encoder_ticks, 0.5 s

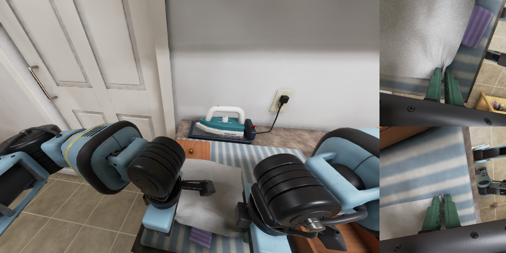R joints 137 33 -101 136 -84 79 14, 335 -108 895, 3 0 -100, -100 5 -3, 9. L joints 114 28 -80 131 90 -99 9, 344 80 895, 1 0 -100, -100 5 -1, 8. Torso joints 353. Base. Head 8 35. Camera 219 13 1271, 81 12 -57, 15 -99 0
3603,2426,896,3596,1093,2951,2204,9,3348,2369,1141,3543,3067,920,2156,8,353,0,0,2048,2143,2448

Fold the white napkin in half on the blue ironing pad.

3597,2430,894,3577,1096,2953,2180,1,3345,2371,1138,3527,3060,922,2138,0,352,0,0,2048,2144,2446
